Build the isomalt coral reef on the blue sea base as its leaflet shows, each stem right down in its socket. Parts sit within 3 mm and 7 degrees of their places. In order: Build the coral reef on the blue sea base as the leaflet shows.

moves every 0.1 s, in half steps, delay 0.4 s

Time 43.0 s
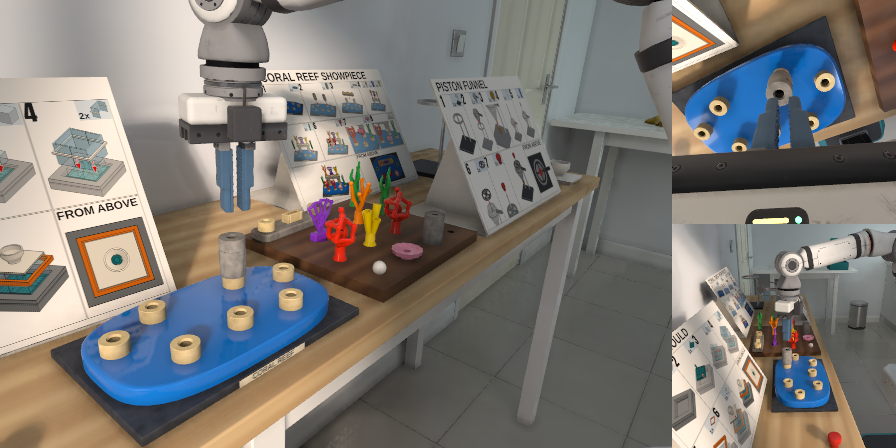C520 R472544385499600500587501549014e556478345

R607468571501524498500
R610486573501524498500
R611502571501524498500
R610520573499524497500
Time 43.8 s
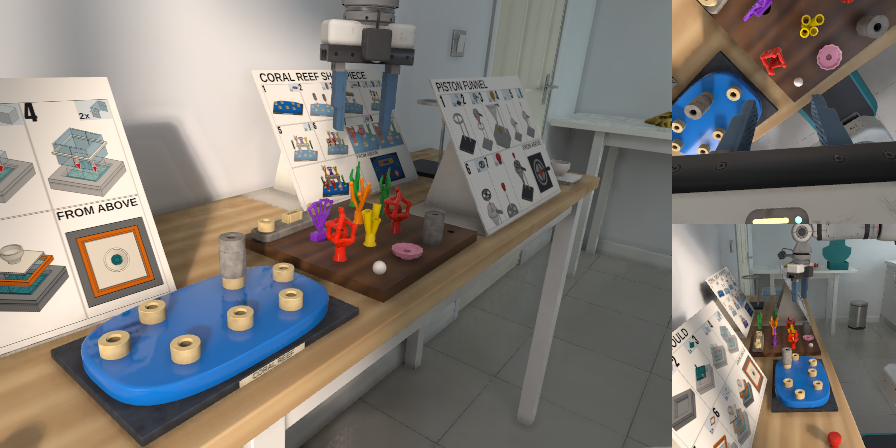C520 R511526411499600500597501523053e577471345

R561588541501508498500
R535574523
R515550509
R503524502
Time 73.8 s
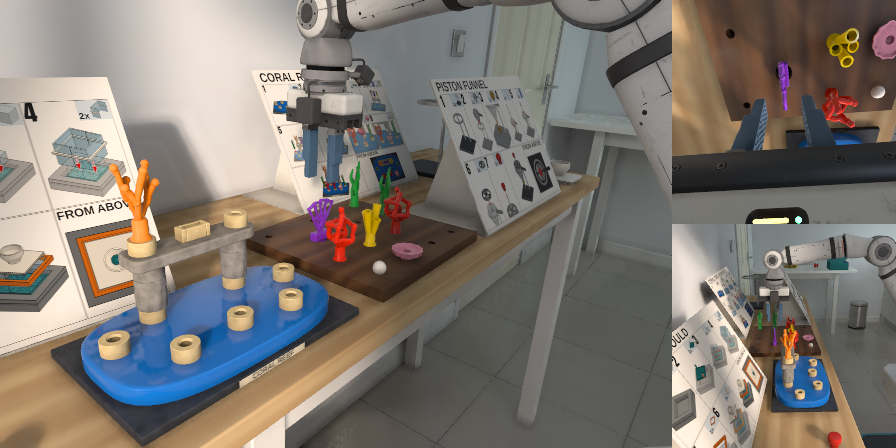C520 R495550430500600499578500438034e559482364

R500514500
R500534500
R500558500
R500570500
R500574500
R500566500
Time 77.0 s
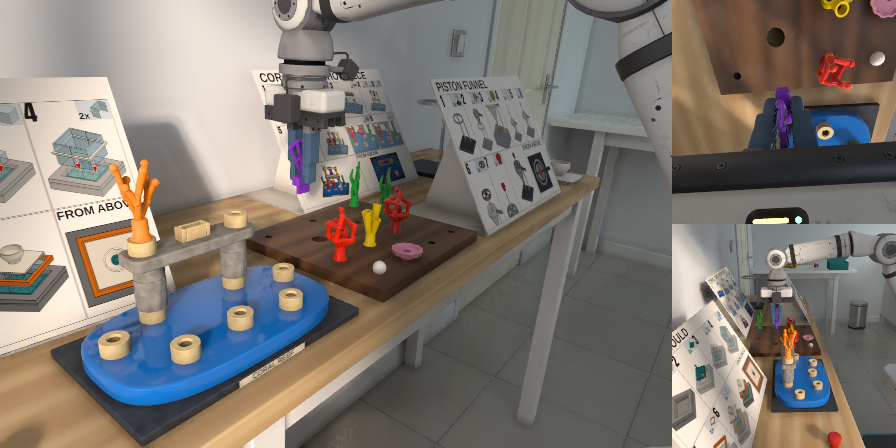C520 R487545417501600500578500437013e558481358

R440472399
R437500395500502500500
R440526399
R450548416
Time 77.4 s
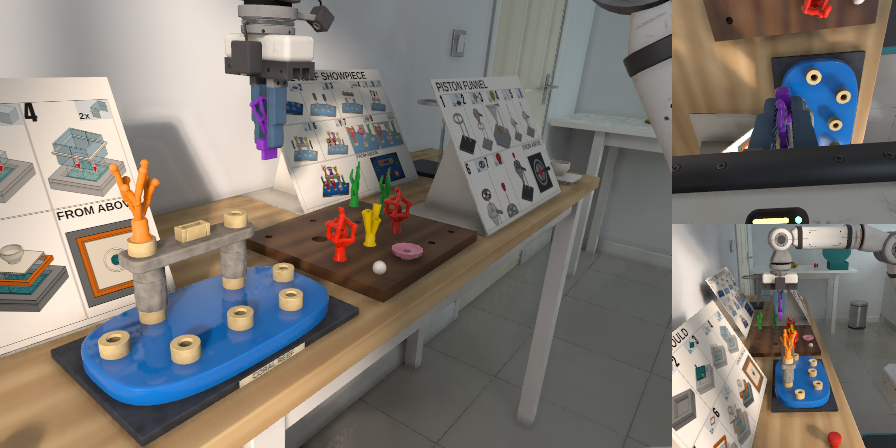C520 R477529399500600500577500436013e556479351

R461560437
R478554463
R491542483
R499522497
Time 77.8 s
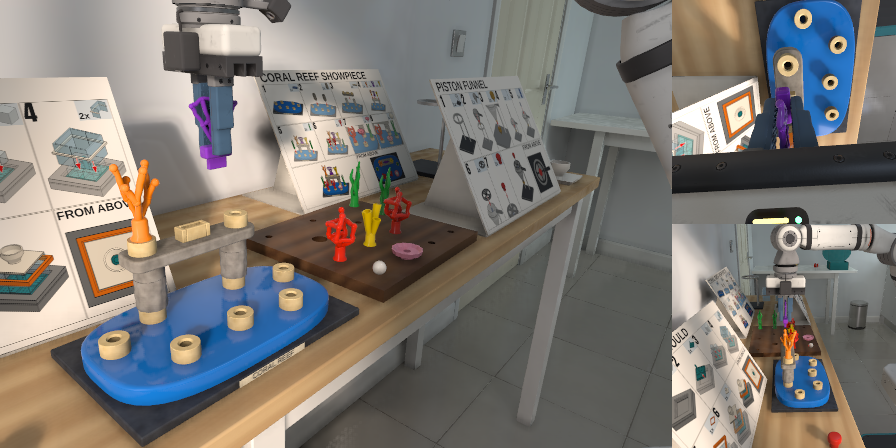C520 R465530379501600501576500435013e551480345

hold
hold
hold
hold
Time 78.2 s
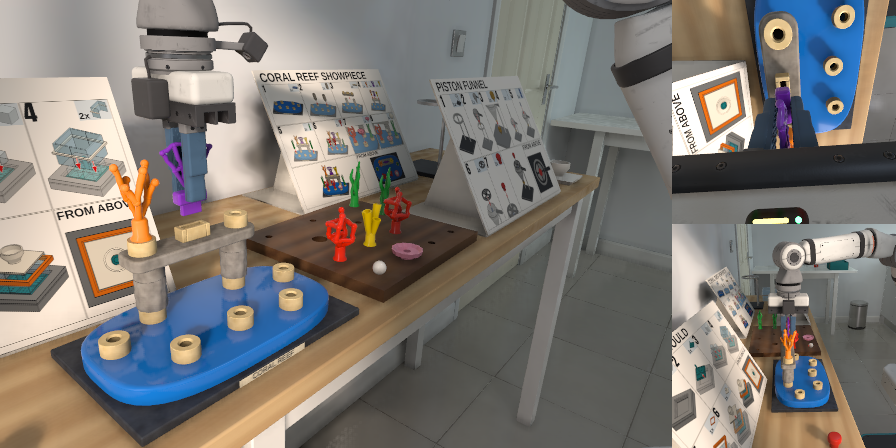C520 R461541372501600501576500435013e548481342

R500500500
R498504499498502499500
R498508499
R500512500499502502500
R500512500
R500510500
R500512500
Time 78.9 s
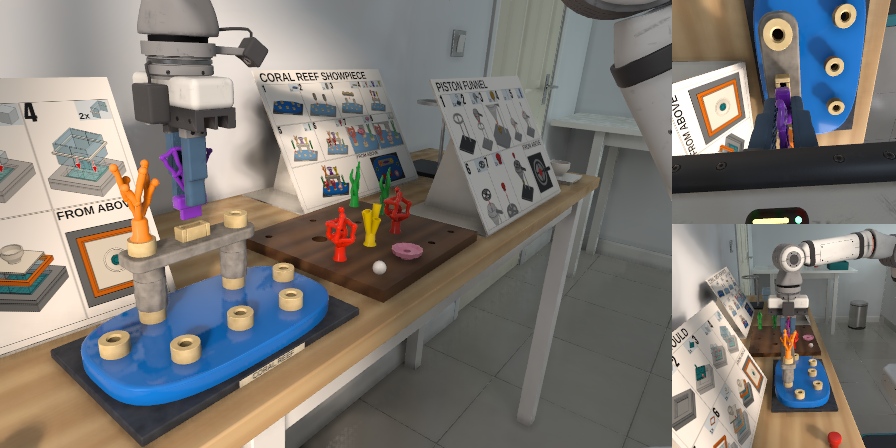C520 R461541372501600500576499435013e548481342

R500512500
R500512500
R500510500
R500510500
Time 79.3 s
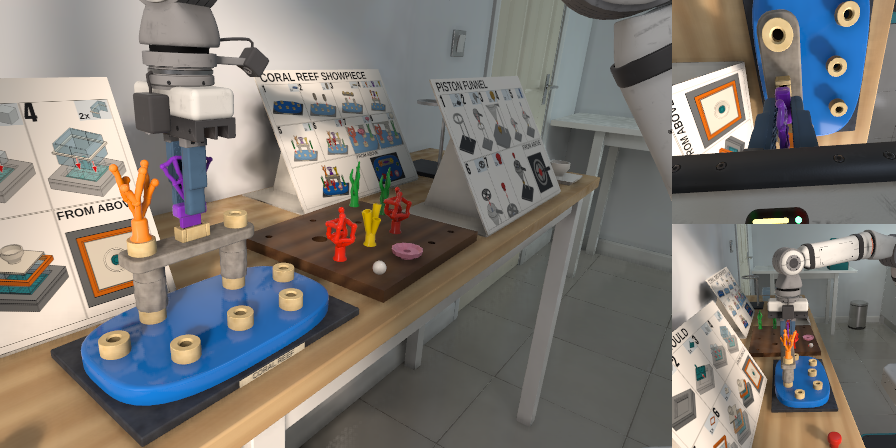C520 R461544372500600500575500434013e548481342

R500506500
hold
hold
R500502500500500500513
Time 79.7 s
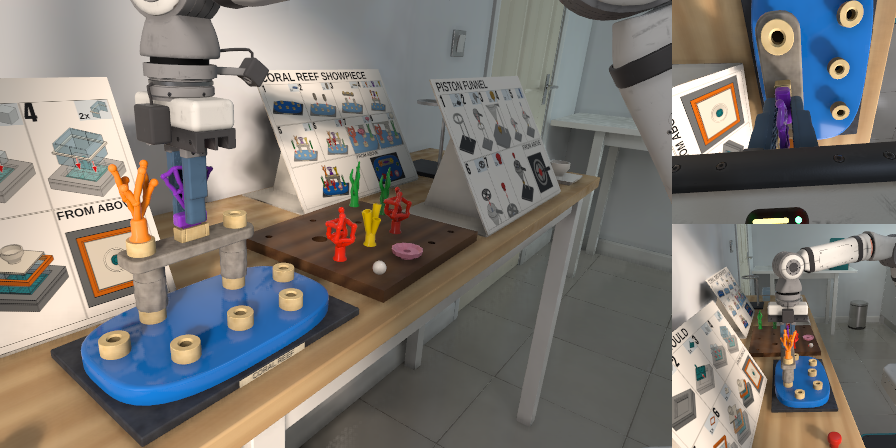C520 R461546372500600500575500434013e548481342

R500500500
hold
hold
hold
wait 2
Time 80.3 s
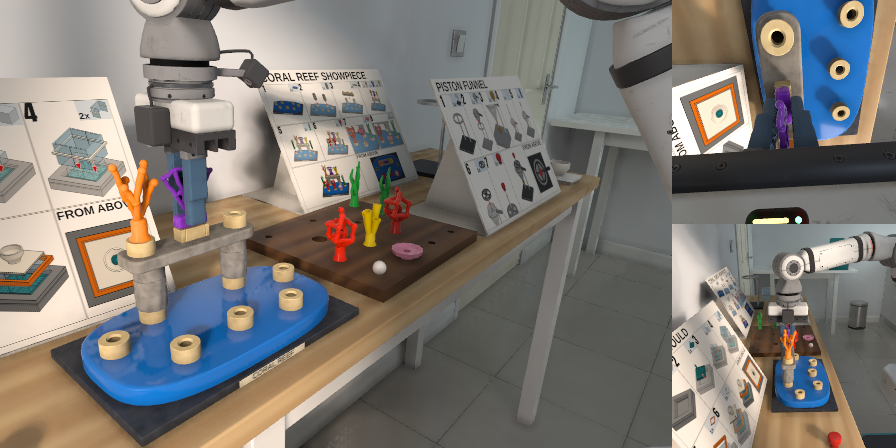C520 R461547372500600500575500434018e548481342

hold
R501482498
R501464498
R502440501
R502428501500500500525
R502420504
R509420508
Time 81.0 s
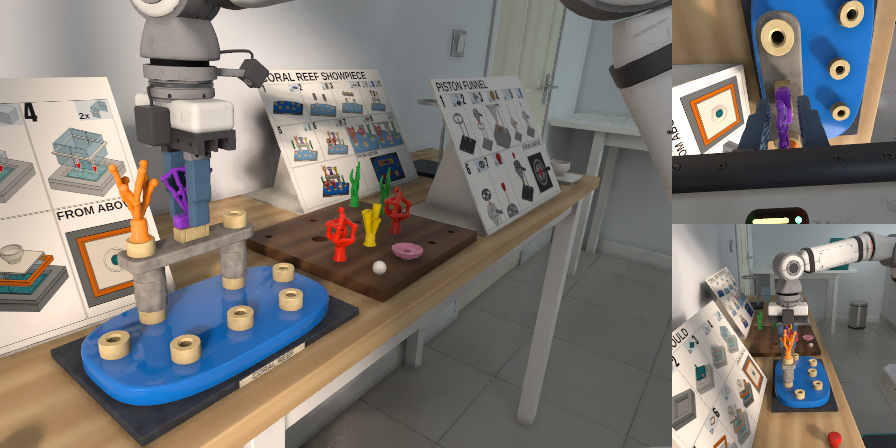C520 R461546372500600500575500434026e548481342

R531420530499504497500
R554422553498508499500
R573432572500516500500
R586450582500522500500
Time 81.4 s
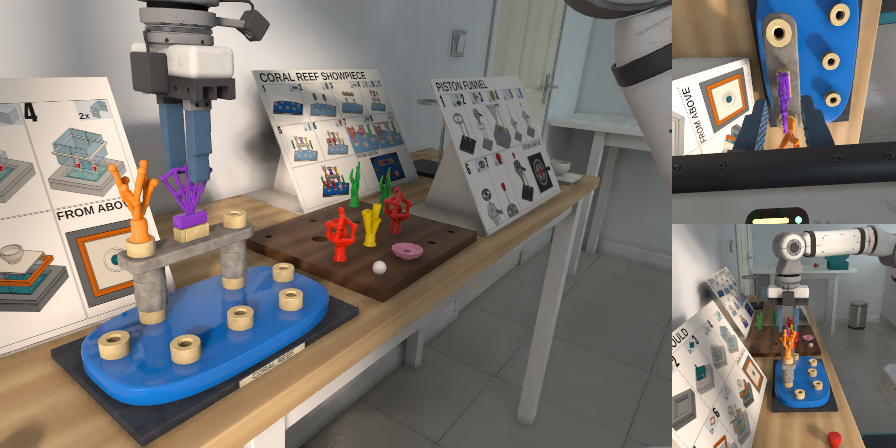C520 R461532372500600500575500434036e548481342

R592476588501528498500
R593500593500530500500
R593524590500532500500
R590544587501532498500
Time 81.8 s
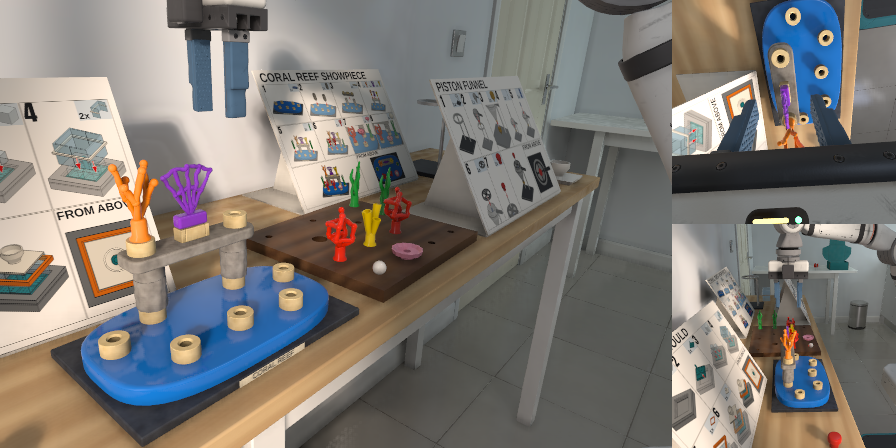C520 R470517382500600499572500430051e552479345

R585560584503532499500
R581570579503532499500
R579576575500530500500
R572584571500526500500
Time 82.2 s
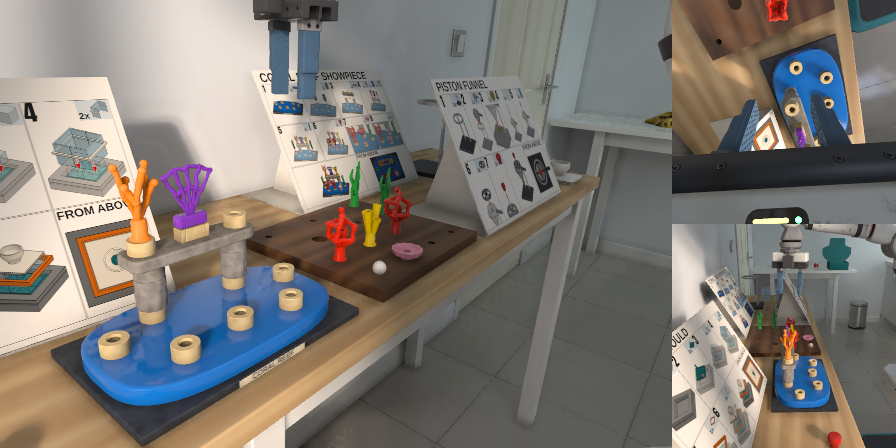C520 R489516400500600499556499417051e563475348

R560592559501520498500
R546594544503512499500
R527576525
R512552512500502500500
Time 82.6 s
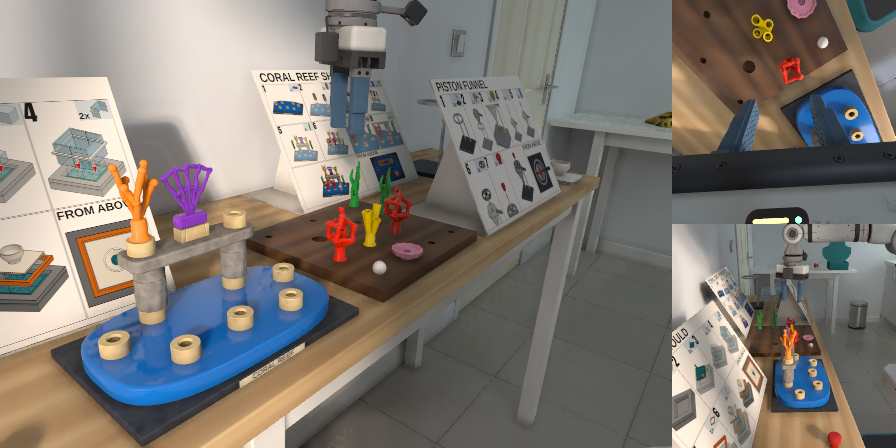C520 R505529416500600499536500407051e571473351

R503526502
R500510500
hold
hold
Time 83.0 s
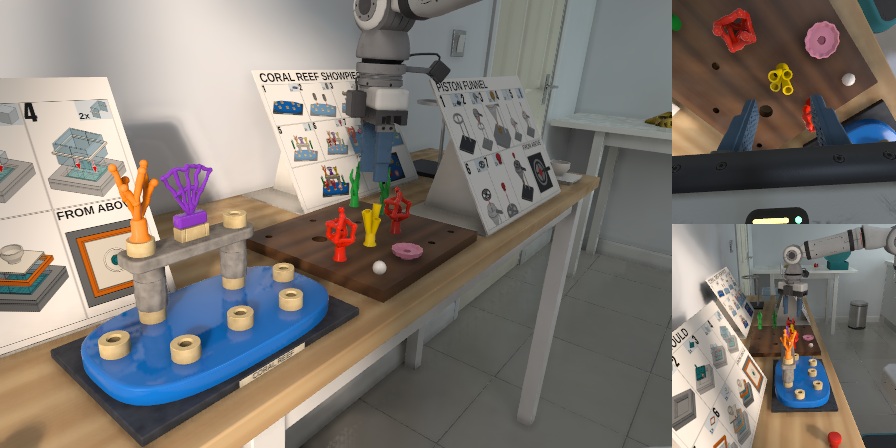C520 R515547426500600500527500404051e573474354

hold
R498516499
R498534499500498500500
R497552501
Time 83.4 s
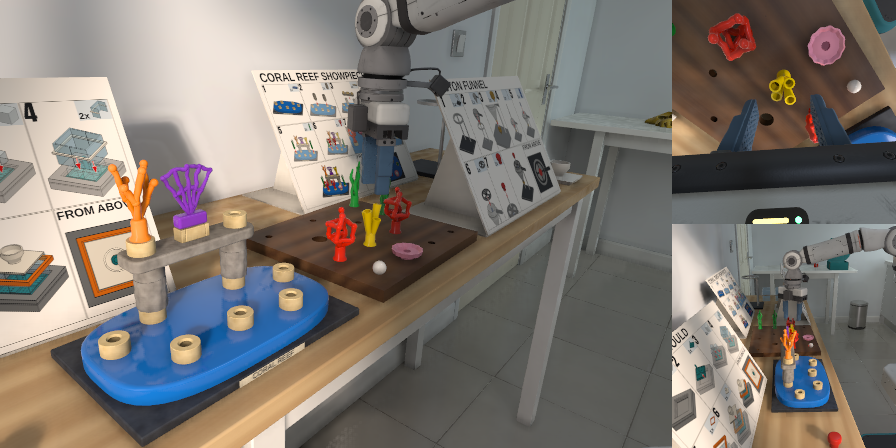C520 R516551426500600500526500404051e573474355

R499558502
R500552500
R501538498
R501518498
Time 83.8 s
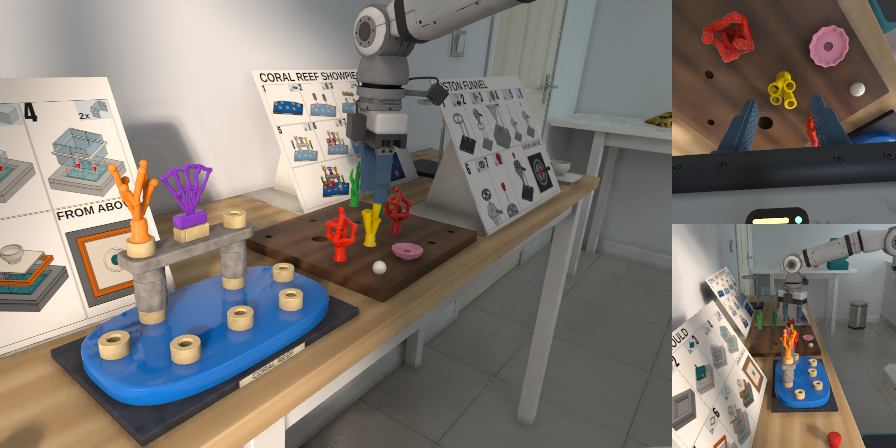C520 R515555426500600499527500404051e572475356

R500506500
hold
R500498500502500501460
R500498500502500501460
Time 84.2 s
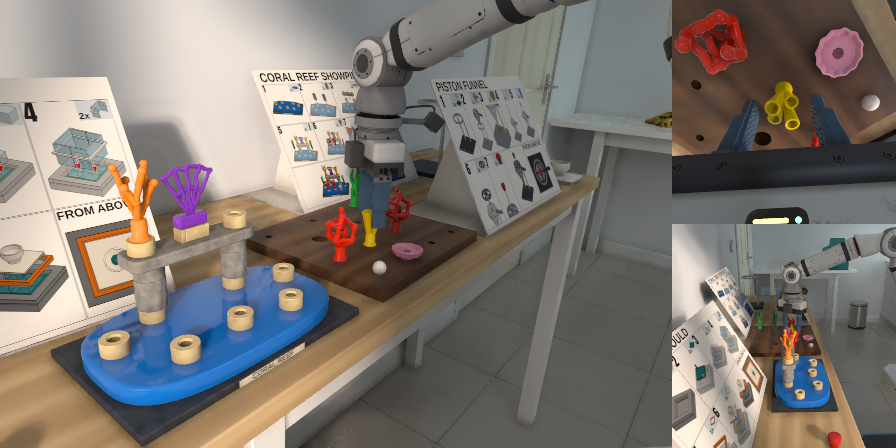C520 R515564426500600499527499404051e570476358

R500500500500500500460
R500500500500500500460
R500500500500500500461
hold
hold
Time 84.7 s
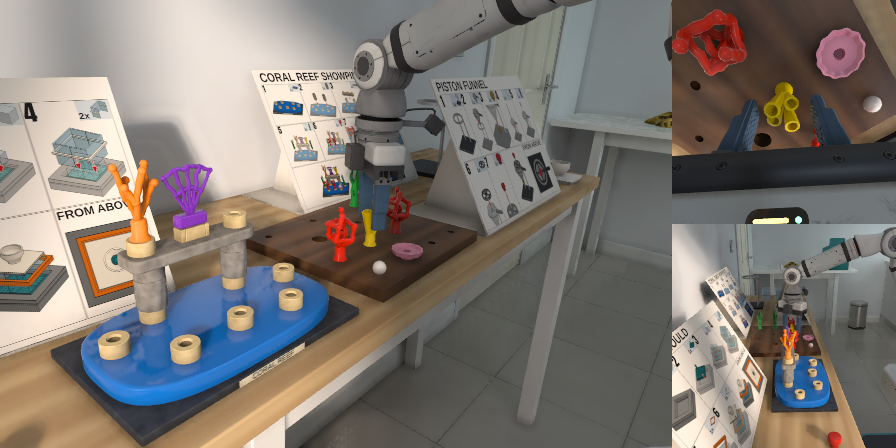C520 R515565426499600500527500404048e570476358

hold
hold
R500486500
R500470500
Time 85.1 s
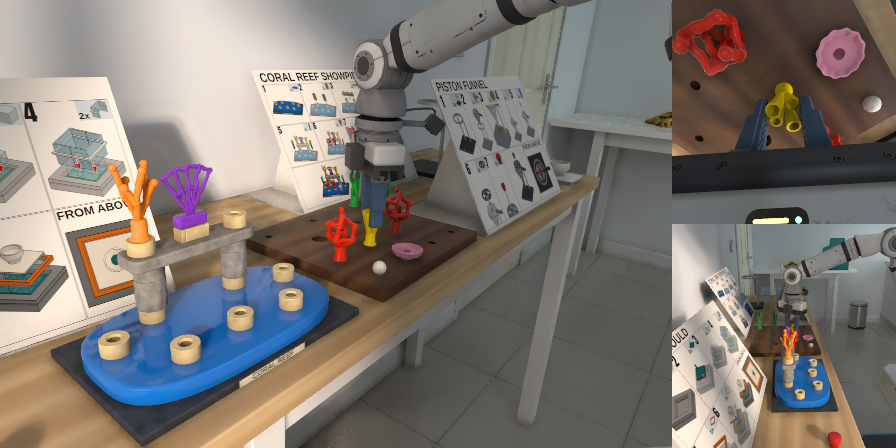C520 R515565426500600500527500404029e570476358

R501448498
R498434496
R487410487
R472392474
R454386456
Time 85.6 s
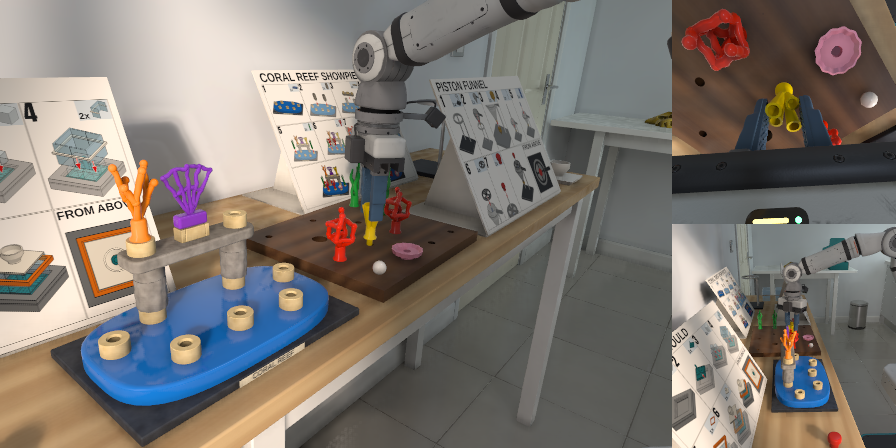C520 R515561426499600500527500404029e571476357

R439396442498502499500
R426410430498504499500
R418424423500504500500
R412440417500504500500
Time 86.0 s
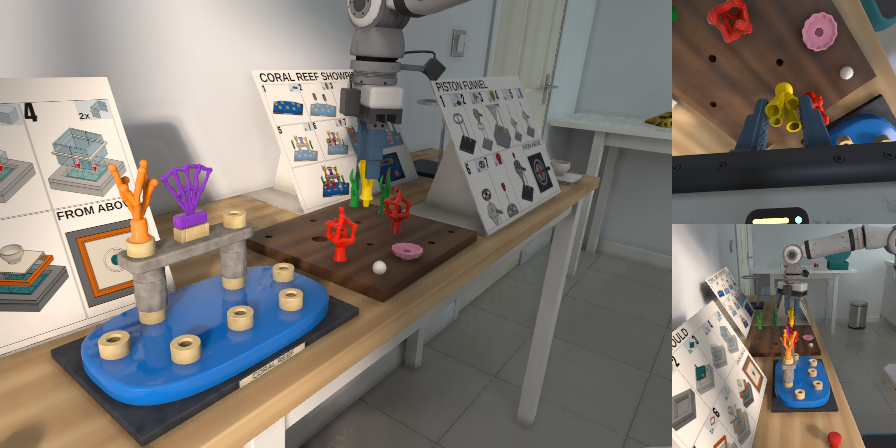C520 R511542422500600500527501404029e572474353

R408456412499504502500
R403484409
R405512410499502502500
R416544422
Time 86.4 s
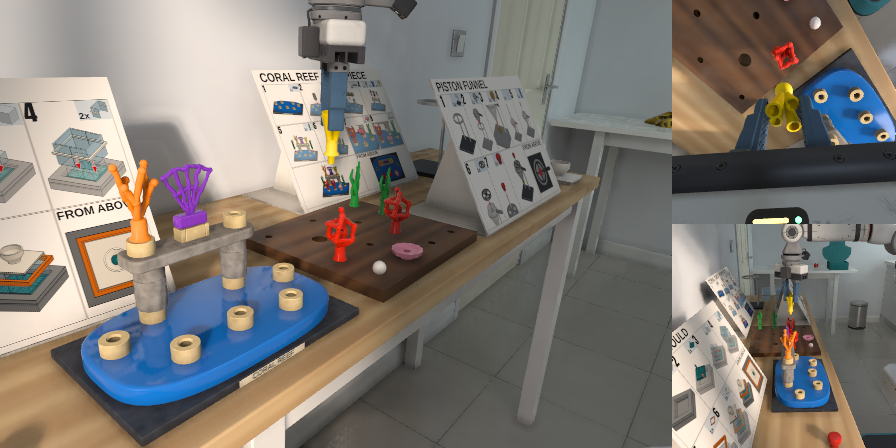C520 R496524408500600501525501403029e568474350

R435560438
R463558464
R483546485
R497526498
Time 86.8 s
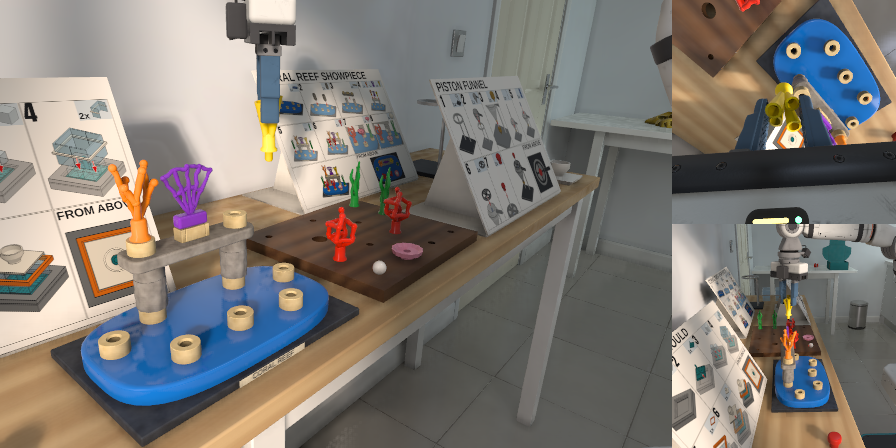C520 R477522390500600501523501403029e559476346

hold
hold
hold
hold
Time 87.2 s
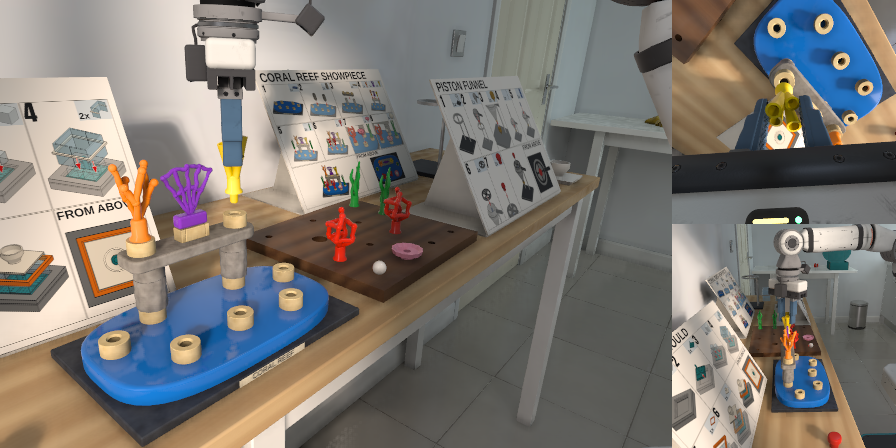C520 R470533384500600500523501403029e555478344

hold
R502504501498498499500
R502508501498494499500
R500510500
R500510500
R500510500
R500512500
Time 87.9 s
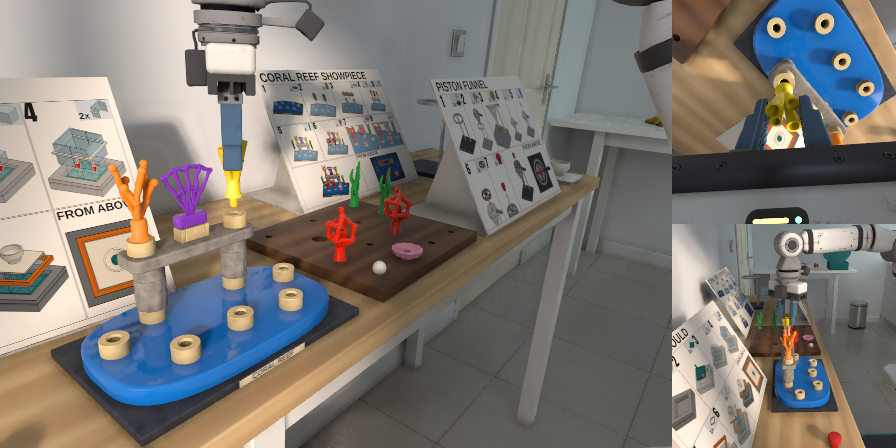C520 R471534384500600500523500403029e555478345

R500512500
R500512500
R500510500
R500510500
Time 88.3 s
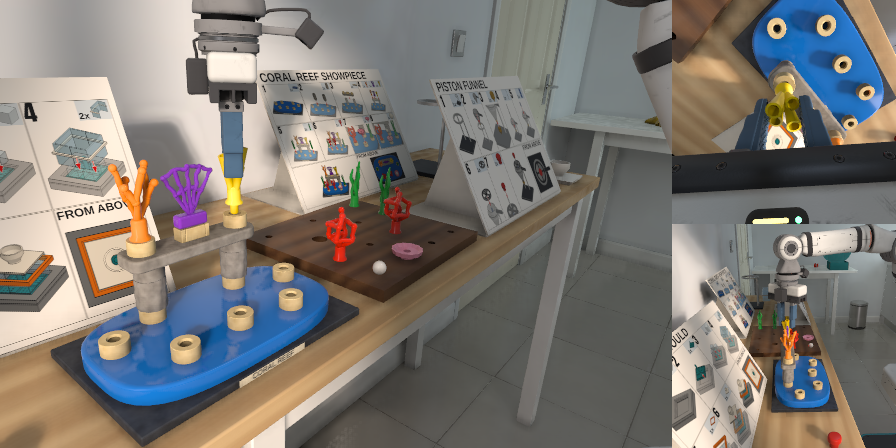C520 R470536384500600500525500403029e554478345

hold
hold
R500502500500500500514
R500500500
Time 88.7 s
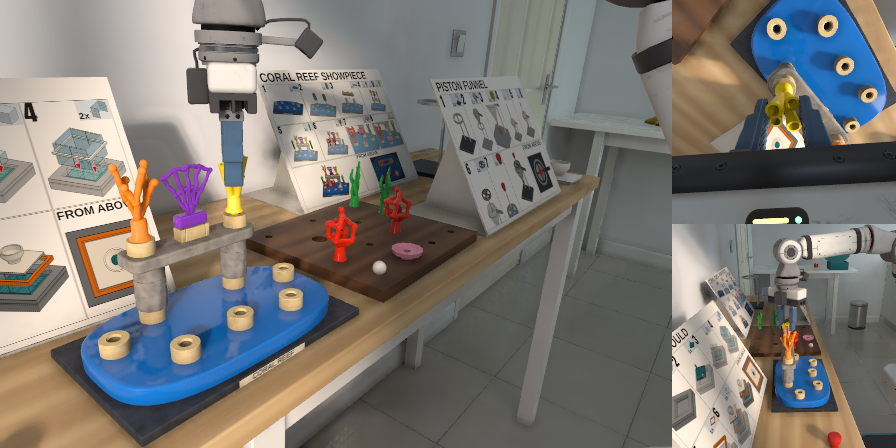C520 R470538384500600500525500403029e554478345

hold
hold
hold
hold
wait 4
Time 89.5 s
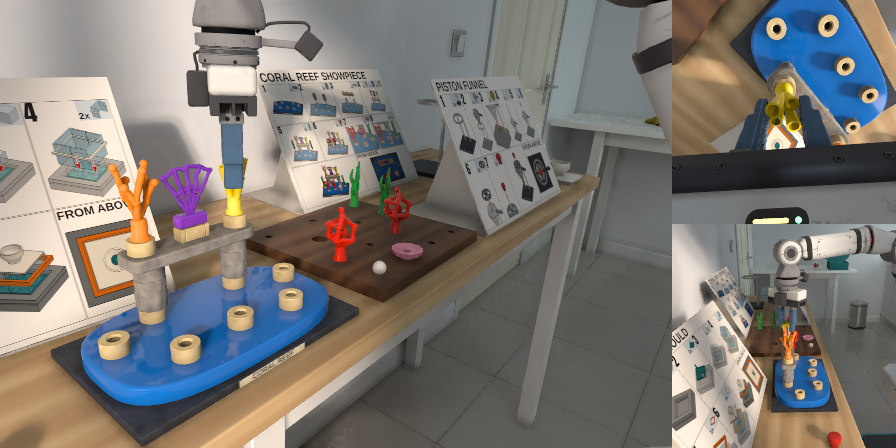C520 R470539384500600500525500403029e554478345

hold
R502484501
R502466501
R502442501
R503426499500498500493
R512408503501494498500
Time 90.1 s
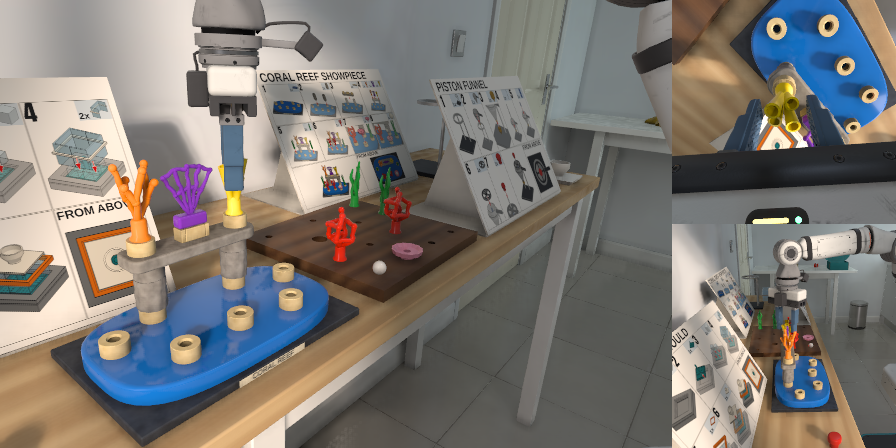C520 R470539384500600500525500403043e554478345

R527398509502488497500
R550408518502478492500
R573428525504466489500
R597454537505452487500
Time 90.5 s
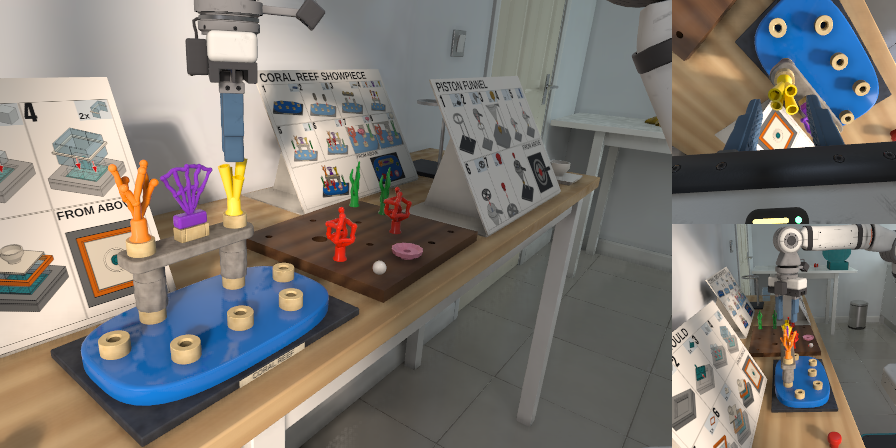C520 R471529384500600500526500403043e554478345

R612472546508442486500
R615490557510438487500
R609498563513438487500
R603504573514438488500
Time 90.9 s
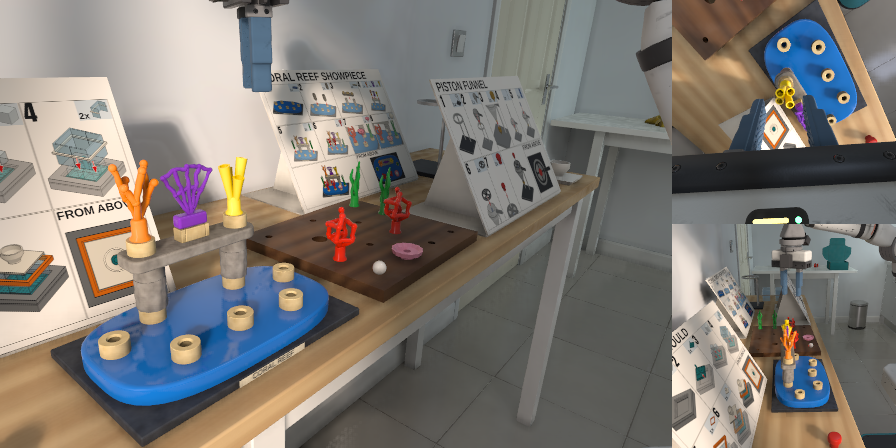C520 R480511387504600502540500408036e557477345

R596510581514438488500
R590520587515438490500
R584532590517438491500
R576544587519438495500
